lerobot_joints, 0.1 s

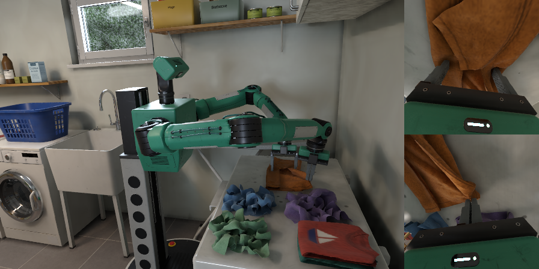R joints 101 20 -108 71 -69 84 -32, 680 -100 61, -13 3 -99, 98 -17 -13, 2. L joints 103 30 -114 98 108 -59 -36, 587 74 18, -3 -25 -97, 99 -12 0, 95. Torso joints 554. Base. Camera 531 -1210 551, -24 93 -26, 97 24 -6
{"right_j1.pos": 100.5, "right_j2.pos": 19.7, "right_j3.pos": -107.6, "right_j4.pos": 71.3, "right_j5.pos": -69.4, "right_j6.pos": 83.9, "right_j7.pos": -32.4, "right_grip.pos": 2, "left_j1.pos": 102.9, "left_j2.pos": 30.1, "left_j3.pos": -113.7, "left_j4.pos": 98.2, "left_j5.pos": 107.9, "left_j6.pos": -59.4, "left_j7.pos": -36.2, "left_grip.pos": 86, "t1.pos": 554.0, "forward.pos": 0.0, "left.pos": 0.0, "turn_left.pos": 0.0}

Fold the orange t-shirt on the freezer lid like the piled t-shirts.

{"right_j1.pos": 98.1, "right_j2.pos": 17.0, "right_j3.pos": -106.7, "right_j4.pos": 62.9, "right_j5.pos": -65.8, "right_j6.pos": 88.9, "right_j7.pos": -37.5, "right_grip.pos": 2, "left_j1.pos": 102.8, "left_j2.pos": 30.1, "left_j3.pos": -113.8, "left_j4.pos": 98.1, "left_j5.pos": 108.0, "left_j6.pos": -59.4, "left_j7.pos": -36.2, "left_grip.pos": 86, "t1.pos": 553.9, "forward.pos": -0.1, "left.pos": 0.1, "turn_left.pos": 0.0}
